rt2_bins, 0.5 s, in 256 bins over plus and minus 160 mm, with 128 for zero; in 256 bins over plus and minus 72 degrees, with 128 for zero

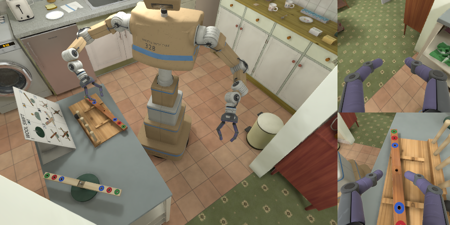R 372 -350 130, 36 68 -64, 88 -47 0, 41, tips 0 -29 146, 0 28 147. L 436 502 128, 79 10 -61, 12 -99 0, 42, tips 0 30 146, 0 -29 146. Base. Camera 1064 335 1100, -58 -16 -80, -29 96 1

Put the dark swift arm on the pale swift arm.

0 128 128 128 128 128 128 171 128 128 128 128 128 128 128 128 128 128 128 128 170 128 128 128 128 128 128 128 113 137
